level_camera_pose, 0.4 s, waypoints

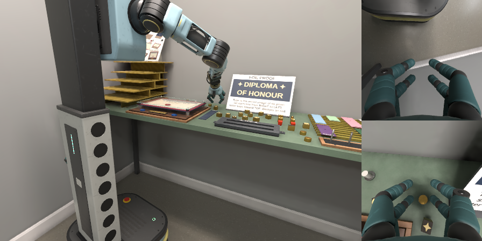R 243 219 1229, 23 75 62, 93 0 -35, 33, tips 18 -25 131, 19 24 131, -19 24 131, -19 -25 131. L -623 593 995, -12 98 -15, -61 -19 -77, 26, tips 18 21 131, 19 -21 131, -19 -21 131, -19 21 131. Base. Camera 1074, 0 29 96, 100 -2 0
R561555557523575562593500465033t500500500i500500500m500500500r500500500 L344648499488598485439481423026t500500500i500500500m500500500r500500500 B500500500

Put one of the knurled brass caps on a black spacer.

R561562557523574562594500465033r500501500
